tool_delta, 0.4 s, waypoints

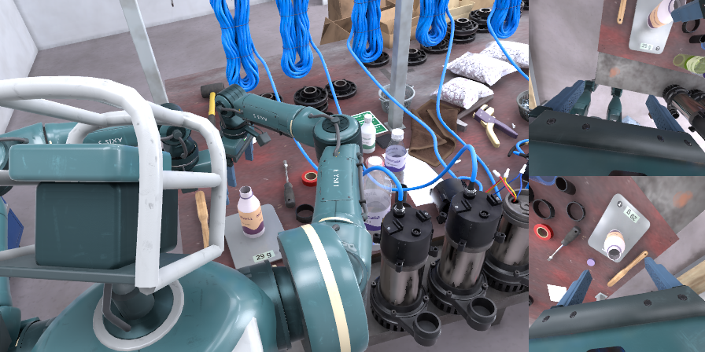R -155 722 872, -7 100 4, -39 1 -92, 94. L -225 635 660, 0 100 0, 98 0 22, 110. Camera 992, -8 65 75, 99 13 0

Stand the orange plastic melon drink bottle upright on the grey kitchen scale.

R516521457500501501516 L500500500
